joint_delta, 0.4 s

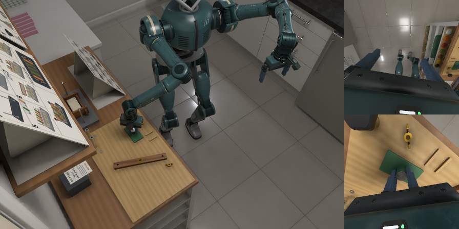R joints 88 -16 113 104 98 67 120, 373 -441 37, 0 0 -100, 51 86 0, 25. L joints 129 26 -119 65 124 -97 32, 540 209 391, 0 0 -100, 0 -100 0, 110. Torso joints 406. Base. Camera 1265 -565 1403, -55 21 -81, 35 94 1

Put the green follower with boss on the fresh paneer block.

R526497479523474523491476 L500501500501500500500500 B500500500
